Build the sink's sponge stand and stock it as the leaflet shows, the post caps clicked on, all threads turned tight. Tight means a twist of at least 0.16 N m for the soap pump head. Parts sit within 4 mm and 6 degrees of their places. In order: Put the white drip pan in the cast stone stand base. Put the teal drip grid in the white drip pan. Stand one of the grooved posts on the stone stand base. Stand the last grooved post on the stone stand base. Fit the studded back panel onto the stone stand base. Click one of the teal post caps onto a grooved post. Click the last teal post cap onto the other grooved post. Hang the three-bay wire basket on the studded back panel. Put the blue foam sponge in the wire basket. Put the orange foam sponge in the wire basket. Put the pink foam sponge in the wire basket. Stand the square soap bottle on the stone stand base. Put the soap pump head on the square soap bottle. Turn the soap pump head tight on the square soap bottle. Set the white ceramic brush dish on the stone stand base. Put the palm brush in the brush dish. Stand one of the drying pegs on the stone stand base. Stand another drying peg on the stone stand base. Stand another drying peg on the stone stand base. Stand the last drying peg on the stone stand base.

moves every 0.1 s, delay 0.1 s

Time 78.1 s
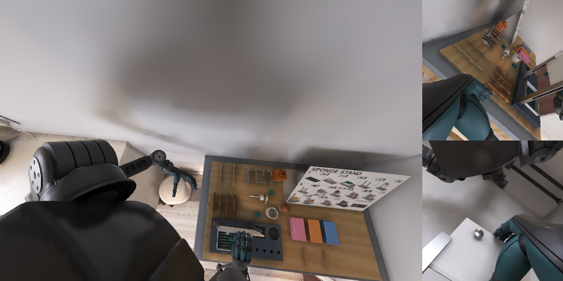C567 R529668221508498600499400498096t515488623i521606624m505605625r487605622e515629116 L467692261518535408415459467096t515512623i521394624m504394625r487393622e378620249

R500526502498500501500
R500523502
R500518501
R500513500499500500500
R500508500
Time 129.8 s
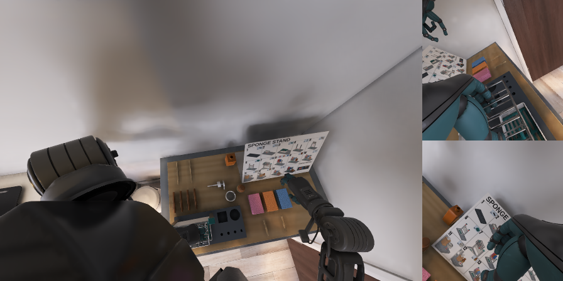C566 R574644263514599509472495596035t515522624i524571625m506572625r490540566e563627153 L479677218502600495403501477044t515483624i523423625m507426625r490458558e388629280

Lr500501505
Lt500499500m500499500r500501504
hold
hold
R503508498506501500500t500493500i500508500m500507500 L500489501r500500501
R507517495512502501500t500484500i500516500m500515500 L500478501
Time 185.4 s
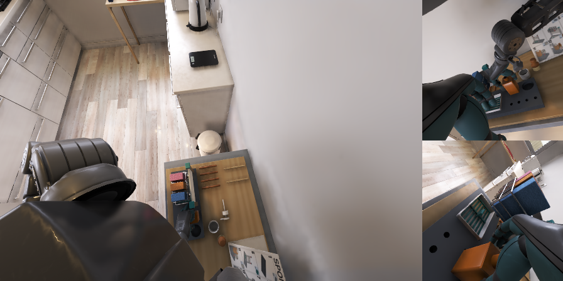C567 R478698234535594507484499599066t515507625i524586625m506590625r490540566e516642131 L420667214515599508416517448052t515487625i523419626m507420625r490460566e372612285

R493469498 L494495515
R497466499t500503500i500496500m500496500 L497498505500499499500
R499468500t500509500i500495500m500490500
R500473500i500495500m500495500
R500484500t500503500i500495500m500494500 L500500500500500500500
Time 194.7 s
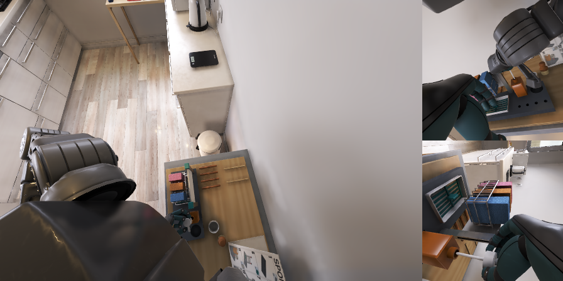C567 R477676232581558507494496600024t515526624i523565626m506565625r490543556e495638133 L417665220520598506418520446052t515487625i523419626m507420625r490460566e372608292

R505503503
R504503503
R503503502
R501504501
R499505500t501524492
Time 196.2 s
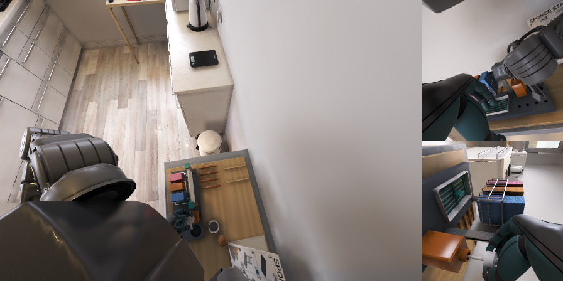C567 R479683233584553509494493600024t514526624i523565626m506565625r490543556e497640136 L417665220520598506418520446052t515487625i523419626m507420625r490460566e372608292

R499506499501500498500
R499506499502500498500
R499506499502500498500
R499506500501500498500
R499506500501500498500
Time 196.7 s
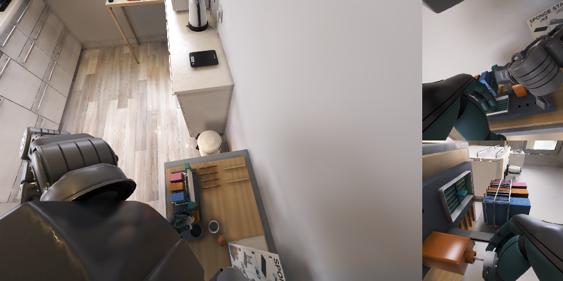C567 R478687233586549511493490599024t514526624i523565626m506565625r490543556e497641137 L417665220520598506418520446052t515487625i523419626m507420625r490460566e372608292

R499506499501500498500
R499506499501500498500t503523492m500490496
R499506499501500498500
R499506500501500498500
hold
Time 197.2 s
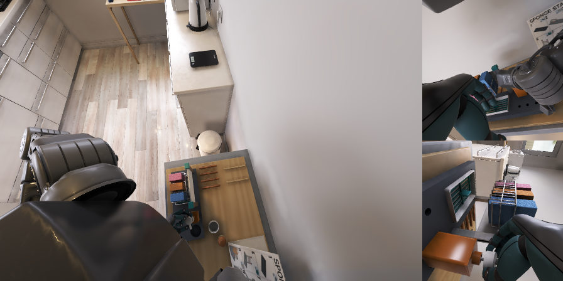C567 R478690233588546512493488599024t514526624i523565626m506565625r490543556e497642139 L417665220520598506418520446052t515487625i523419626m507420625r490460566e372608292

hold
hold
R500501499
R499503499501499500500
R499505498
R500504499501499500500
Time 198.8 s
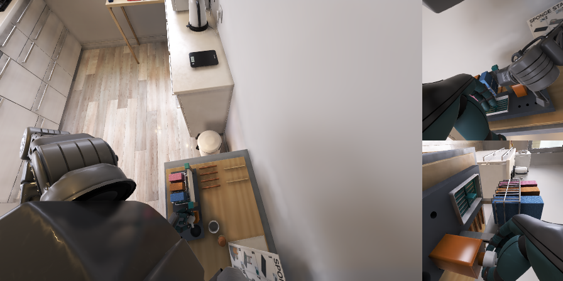C567 R479692233581558509493495600024t515526624i523565625m506565625r490543556e498641136 L417665220520598506418520446052t515487625i523419626m507420625r490460566e372608292

R498502499
R498502499
hold
R501500500
hold
hold
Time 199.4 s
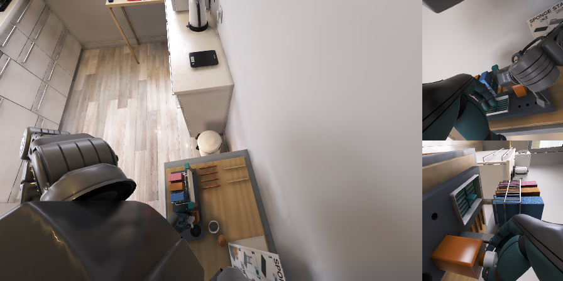C567 R478693233581558509493495600024t515526624i523565625m506565625r490543556e498641136 L417665220520598506418520446052t515487625i523419626m507420625r490460566e372608292

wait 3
Rt501512497i500493498m500495498
Rt501500500i500499500m500499500
Rt500498500i500502500m500502500
Rt500496500i499504500m500504500
Rt500491500i500512500m500511500r500499502
Rm500510500r500498506
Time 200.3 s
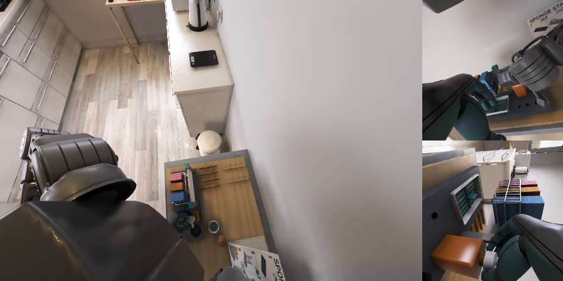C567 R479693233581558509493495600031t515522624i523568626m506569625r490543556e498641136 L417665220520598506418520446052t515487625i523419626m507420625r490460566e372608292

Rt500496500i501506500m500506500r500498508
hold
Rr500499504
hold
Rr500500502
hold
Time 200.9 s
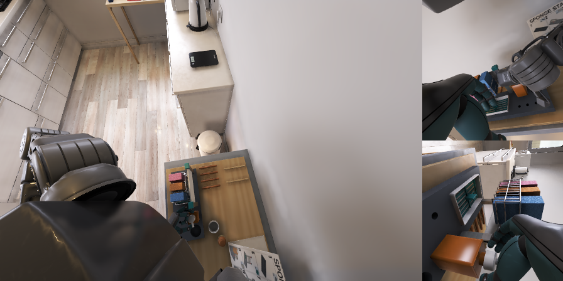C567 R479693233581558509493495600045t515517624i524577626m506577625r490540565e498641136 L417665220520598506418520446052t515487625i523419626m507420625r490460566e372608292

hold
R488493500
R477487498499499500500
R471484494497496504500
R475486491494493508500i500499499
R481490491489488513500t501507499i499496499m500497499r500500499
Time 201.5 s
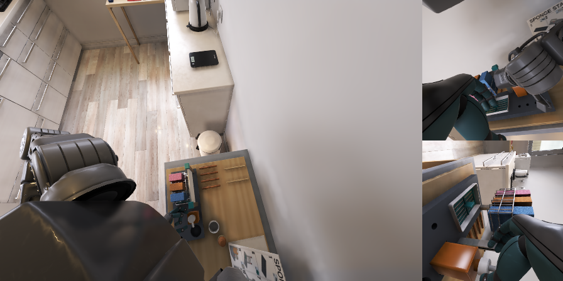C567 R471688232579560510491496600045t515517624i524577626m506577625r490540566e494640136 L417665220520598506418520446052t515487625i523419626m507420625r490460566e372608292

R486494495486484518500t500503500i500498500m500498500r500499500
R492497499486483519500t501508500i500496500m500496500r500500499
R495498502488483518500t500498501i500501501m500501501r500500501
R496498503490484516500t500498500i500501500m500500501e515503496
R497499504491484515500i500501500m500501500
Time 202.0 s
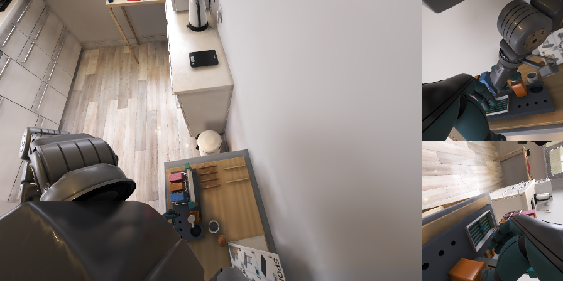C567 R463686230558580512467511594036t515523624i524573625m506574625r490540565e497636128 L417665220520598506418520446052t515487625i523419626m507420625r490460566e372608293

R498499505492484514500t500499500
R498499505492484513500
R499499504493484512500
R499498505493483511500
R501498504493482510500
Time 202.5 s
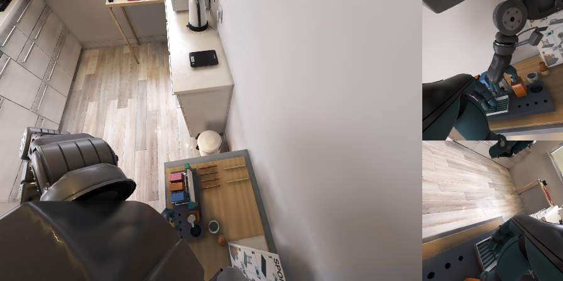C567 R461686232530595511435512575040t515519624i524574625m506575625r490540567e506640131 L417665220520598506418520446052t515487625i523419626m507420625r490460566e372608292

R501497505494480510500
R501495504495479510500
R502492503495477510500
R505489502495475509500
R508487501497472509500
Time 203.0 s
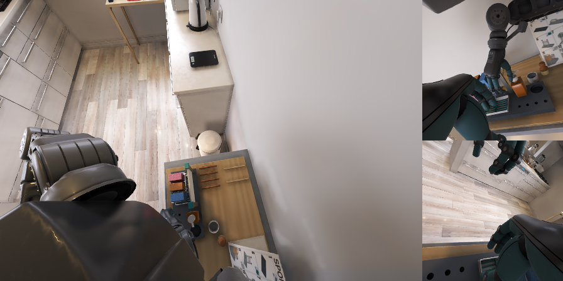C567 R461684234512599509413506549040t515520624i524574625m506575625r490540567e518647142 L417665220520598506418520446052t515487625i523419626m507420625r490460566e372608292

R511485499499469508500
R516484497501467507500
R521488496504467505500
R525493495507466504500
R526499494508466503500e530495517
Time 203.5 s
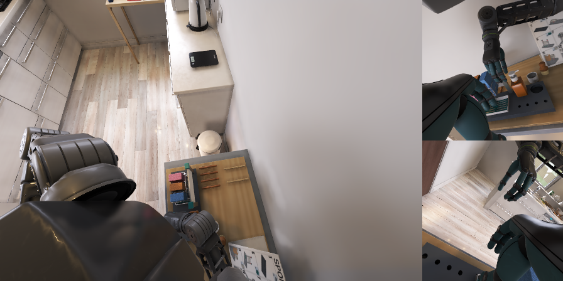C567 R466676234494599510400494496040t515520624i524574625m506575625r490540567e534650157 L417665220520598506418520446052t515487625i523419626m507420625r490460566e372608292

R525503495509467502500e526494515
R521508496509467501500e524495517
R519511498508468501500e521495520
R513510502507473501500e514496520
R508507504505480501500
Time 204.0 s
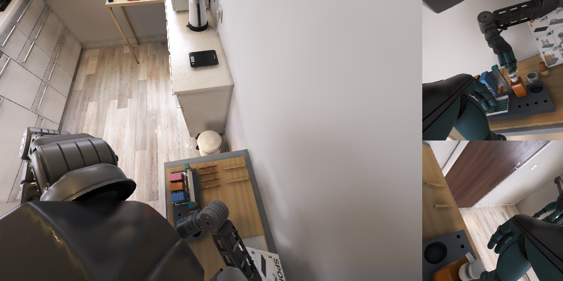C567 R479678232480596518425497434040t515520624i524574625m506575625r490540567e548647167 L417665220520598506418520446052t515487625i523419626m507420625r490460566e372608292

R503504503503488500500
hold
R500500500500500500500
hold
hold
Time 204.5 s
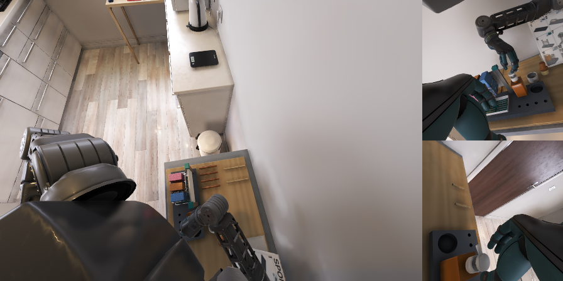C567 R481680233476595519439500421040t515520624i524574625m506575625r490540567e550646172 L417665220520598506418520446052t515487625i523419626m507420625r490460566e372608292

hold
R499509500500498500500t500505500i500495500m500495500
R498516501500496500500
R498513501i500495500m500495500
R499505500500500500500t500504500i500495500m500495500
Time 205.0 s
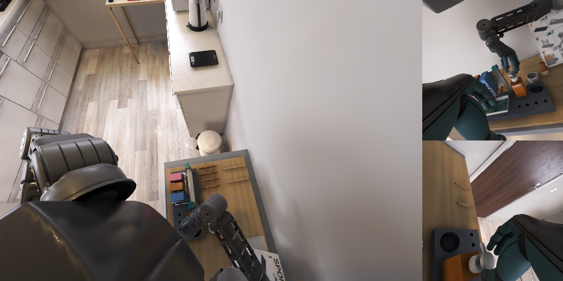C567 R480684233475595518442500419031t515524624i524570625m506570625r490540567e550647172 L417665220520598506418520446052t515487625i523419626m507420625r490460566e372608292

R499500499500510500500i500495500m500495500
R499500499500520500500t500504500i500495500m500495500
R499500499500525500500t500499500i500500499m500495500
R499500499500525500500t501503499i500498499m500499499r500500499
R499500499501525500500t502511498i499495499m500497498r500500498e491498468
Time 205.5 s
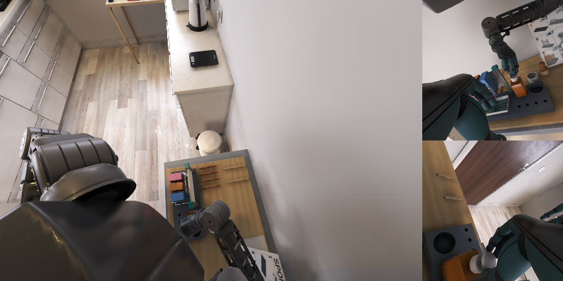C567 R480684233481595524421500438026t514524625i524566625m506564626r490540567e549647164 L417665220520598506418520446052t515487625i523419626m507420625r490460566e372608293

R499500499501524500500t502517496i499492499m500495498r500500497
R499500499500515500500i499492498r500500497
R500500500500504500500t503515496i498490498m500493498r500500497
R500500501500490500500t503516496r500500497
R501500501500479500500r500500497
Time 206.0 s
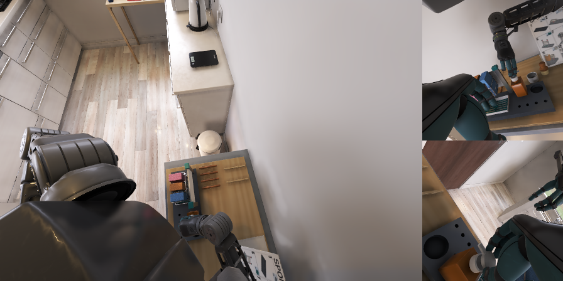C567 R480684233487595528409500459023t514527624i524565626m506564625r490540562e546646153 L417665220520598506418520446052t515487625i523419626m507420625r490460566e372608292

R502500502500474500500t503517495i499490497r500500497
R502500501500474500500t502518495r500501497
R502500501500474500500r500501497
R501500501500474500500t501517495
R501500502500474500500
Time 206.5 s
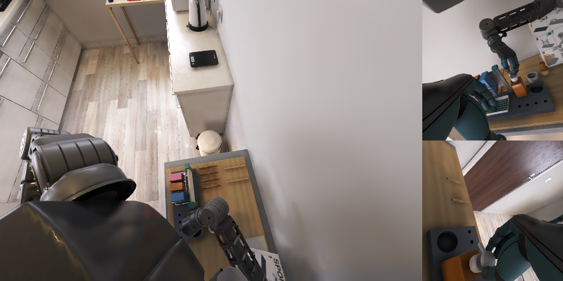C567 R480684233476595520436500423022t516527624i524565626m506563625r490541557e550646168 L417665220520598506418520446052t515487625i523419626m507420625r490460566e372608292

R501499501500475500500r500501499e510494536
R501498501500484500500e513492528
R501498501500497500500e513492513
R499498499500515500500e511495491
R499499498500530500500
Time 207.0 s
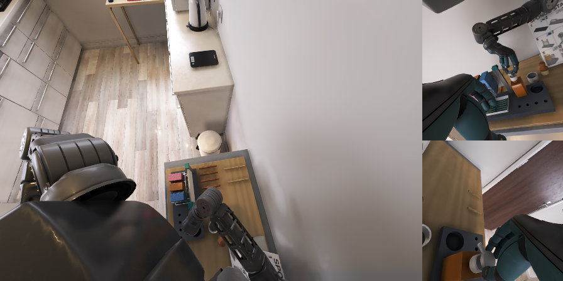C567 R480683234472595513457500409022t515527624i524565626m506564625r490542556e555644182 L417665220520598506418520446052t515487625i523419626m507420625r490460566e372608292

R498500497500537500500
R497500498500537500500
R498500499500537500500e487502452
R498500499500537500500
R497500499501538500500
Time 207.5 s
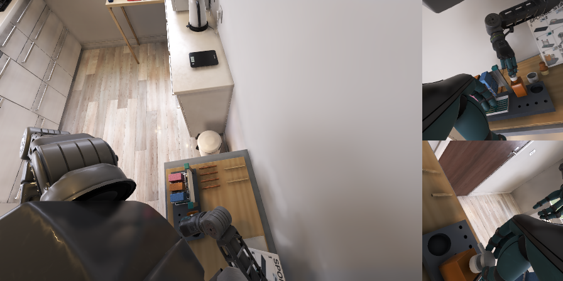C567 R480683233486595527411500455022t515527624i524565626m506564625r490542556e554644162 L417665220520598506418520446052t515487625i523419626m507420625r490460566e372608292

R498499500501538499500
R498500500501537500500e475495457
R497500500501537500500
R497500500500537500500
R497499501500537499500
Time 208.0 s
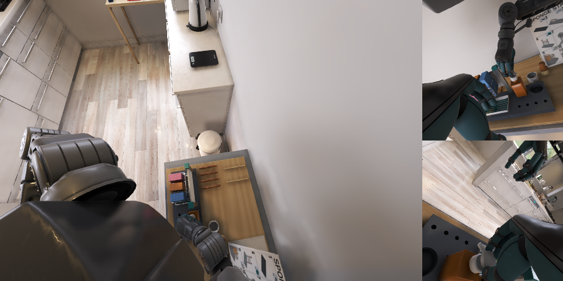C567 R479683233507595530402500521022t515527624i524565626m506564625r490542556e543642139 L417665220520598506418520446052t515487625i523419626m507420625r490460566e372608293

R498500502501537499500
R498500502501537499500
R498499501501538500500e435483473
R497499501500535500500
R498500500500522499500
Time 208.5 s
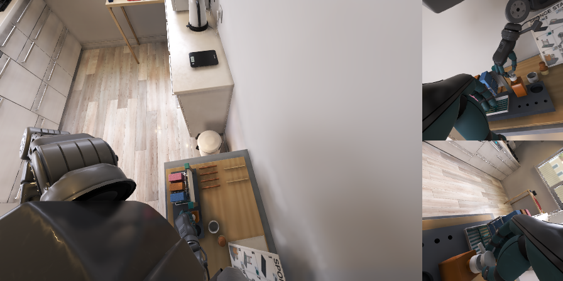C567 R479683234523595519438499578022t515527624i524565626m506564625r490542556e517636123 L417665220520598506418520446052t515487625i523419626m507420625r490460566e372608292

R500501501
R501503501500502499500
R499504500
R499503500
hold
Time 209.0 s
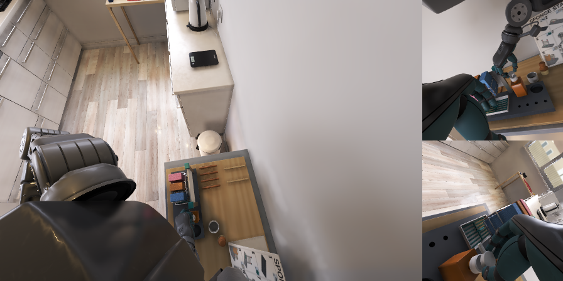C567 R479684234527595516449500586022t515527624i524565626m506564625r490542556e506633120 L417665220520598506418520446052t515487625i523419626m507420625r490460566e372608292

hold
hold
hold
R500501500499499500500
R500502500t501513497i498492498m500495498r500501500
R501502500t500504499i499497499m500498499
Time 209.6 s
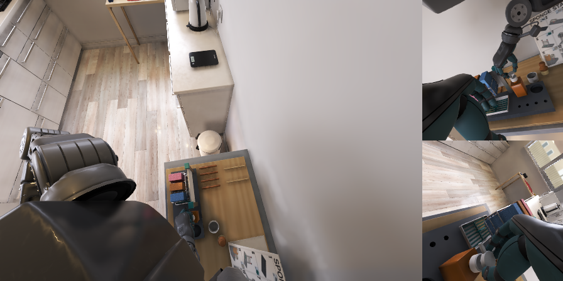C567 R479684234526595515448501586022t515527624i524565626m506564625r490542556e506633120 L417665220520598506418520446052t515487625i523419626m507420625r490460566e372608292

Rt500499500i500501500m500501500r500499500
Rt500498500i501504500m500504500r500499500
Rt500496500i500506500m500506500
Rt500493500i500509500m500510500r500499504
R500500500i499506500m500507500r500499505
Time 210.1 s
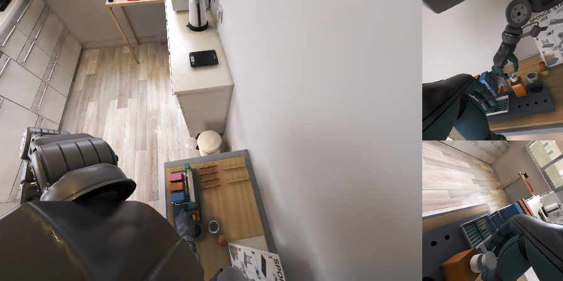C567 R480685234527595515448501585032t515523624i524570626m506569625r490542556e507633120 L417665220520598506418520446052t515487625i523419626m507420625r490460566e372608292

Rt500498500i500502500r500500507
Rr500499506
R500500500500498500500i500499500
R500500500500497500500
R500500500500499500500r500500501
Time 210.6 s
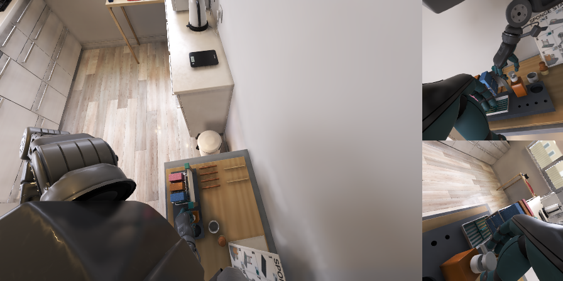C567 R479685234526595516447501584040t515519624i524574626m506574625r490540565e507633121 L417665220520598506418520446052t515487625i523419626m507420625r490460566e372608293

R500499500500502500500
R500494500
R500489500500498500500
R500490499500480500500
R502494498500461501500
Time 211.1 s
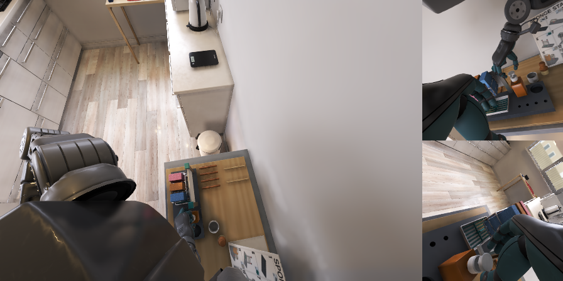C567 R479682234526595516446501584040t515519624i524574626m506574625r490540566e507633120 L417665220520598506418520446052t515487625i523419626m507420625r490460566e372608293

R505498498500450501500
R503499498499447501500
R503500499499446501500e561512551
R504500500500445501500
R503500500500444501500
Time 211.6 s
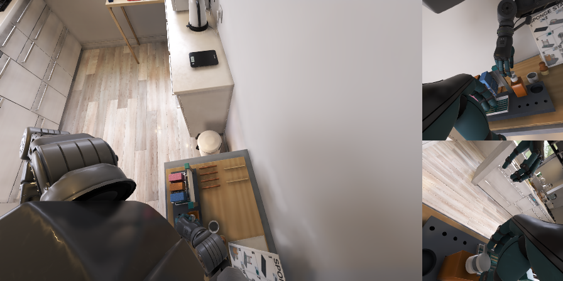C567 R480681233506595530401501517040t515519624i524574626m506574625r490540566e541642139 L417665220520598506418520446052t515487625i523419626m507420625r490460566e372608292

R504500501499443501500e527507566
R503499502499443501500
R503499502499444501500
R503500503499444500500
R502500504499444500500e509486576
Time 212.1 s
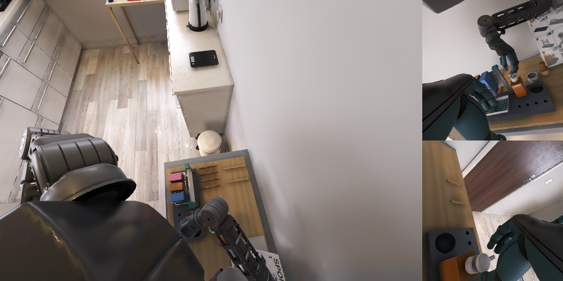C567 R480680233477595521434501425040t515519624i524574626m506574625r490540566e555644172 L417665220520598506418520446052t515487625i523419626m507420625r490460566e372608292

R501500503499460500500e510482560
R503500502499482500500
hold
R499500499
hold
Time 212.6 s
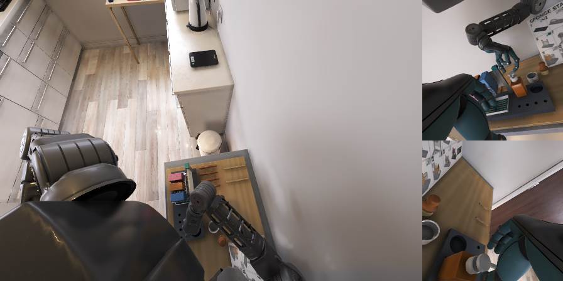C567 R480680233469595505484500401040t515519624i524574626m506574625r490540566e558639195 L417665220520598506418520446052t515487625i523419626m507420625r490460566e372608292

hold
R499507500t500503500i500497500m500498500e505496505
R499513500501501499500t500505500i500494500m500495500e508493508
R500510501501502499500t500505500i500494500e506495505
R500503500500503500500t500505500i500494500m500495500
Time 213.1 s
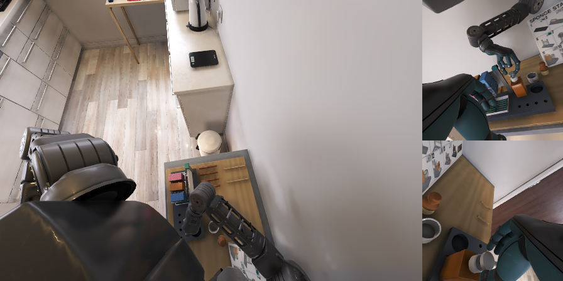C567 R480684233470595506484501401032t515523624i524569626m506571625r490540566e559638196 L417665220520598506418520446052t515487625i523419626m507420625r490460566e372608292

R500500500500503500500t500504500i500494500m500495500
R500500500500504500500t500504500i500498500m500495500
R500500500500509500500t500499500m500495500
R500500499500515500500t500502500i499497499m500499500
R500501498500524500500t501509498i499493499m500498499r500500499
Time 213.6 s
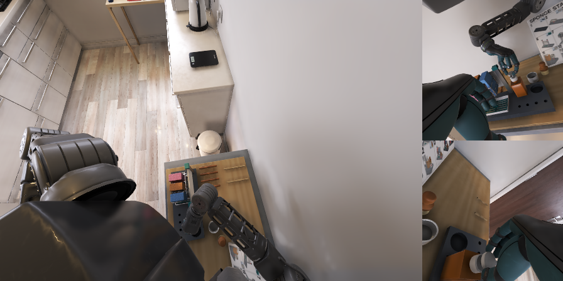C567 R480684234471595508475500403026t514525625i524566626m507565626r490540566e560638194 L417665220520598506418520446052t515487625i523419626m507420625r490460566e372608292

R499501498500532501500t502515496i499492498m500496498r500500497
R500501498501536501500t503516496m499494498e499508451
R499501498501536500500t503516496i499492498r500500497
R498501498500536500500t503516496i498491497m499493497r500500497
R499501500500535500500t503518495i498490497m500492497
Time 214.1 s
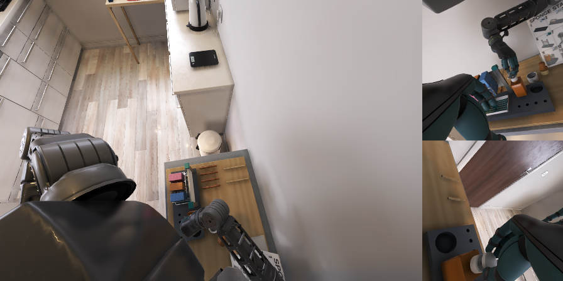C567 R480684233480595524424500436023t514527624i524564626m506565625r490540562e562641174 L417665220520598506418520446052t515487625i523419626m507420625r490460566e372608293

R498501499500535500500r500500497
R498501499500536499500t504518495
R498501499501536499500r500501497e481500457
R498501500501535500500
R497502500500535500500
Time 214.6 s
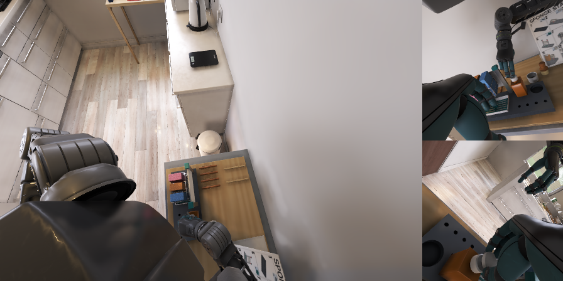C567 R480684233499595530400500495023t514527624i524564626m506565625r490541558e557641152 L417665220520598506418520446052t515487625i523419626m507420625r490460566e372608293

R498502501500536499500r500501499
R498501501501536499500e458498463
R498501501501533499500t503514497i499493498m500495498
R499502501500523499500t501505499i500497499m500498499
R500502501500511499500t500499500i500501500m500501500r500499501
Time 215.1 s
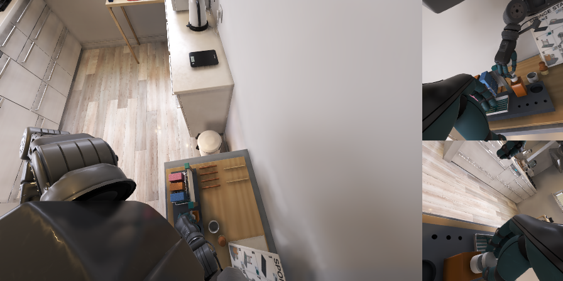C567 R479684233517595525416500554023t514526624i524564626m506565625r490542557e538640133 L417665220520598506418520446052t515487625i523419626m507420625r490460566e372608293

R501501501500505500500t500497500i500503500m500503500
R500500501500503500500t500495500i499505500m500505500
R500495500t501493500i499510500m500508500r500499504
R500489500500497500500t501496500i500508500r500499506
R501490499500480500500i500504500m500503500r500499506
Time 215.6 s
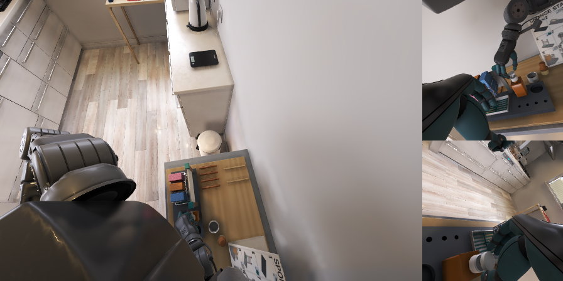C567 R480683233519595524420500560038t514520625i524573626m506572625r490540560e533639130 L417665220520598506418520446052t515487625i523419626m507420625r490460566e372608292

R501494500500463500500r500500504
R504498500500454500500i500499500r500500503
R503499499500451501500t501501500e545501550
R503499500500451501500
R503499501500454501500
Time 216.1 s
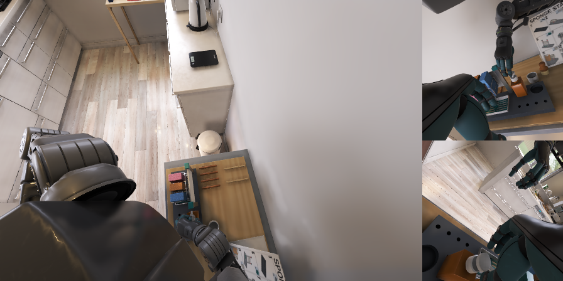C567 R480681233499595531400501495039t515519624i524574626m506574625r490540566e553641147 L417665220520598506418520446052t515487625i523419626m507420625r490460566e372608292

R502500501499470501500
hold
R499500499499498500500
hold
hold
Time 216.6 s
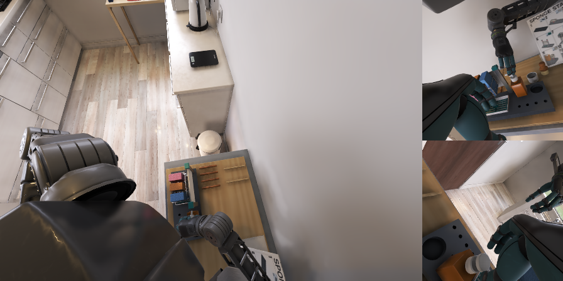C567 R480680233488595528408500461039t515520624i524574626m506574625r490540566e560641161 L417665220520598506418520446052t515487625i523419626m507420625r490460566e372608292

hold
R500507500t500505500i500494500m500495500
R500513500
R500510500500501499500t500505500i500494500m500495500
R500504500500503499500t500504500i500494500m500495500
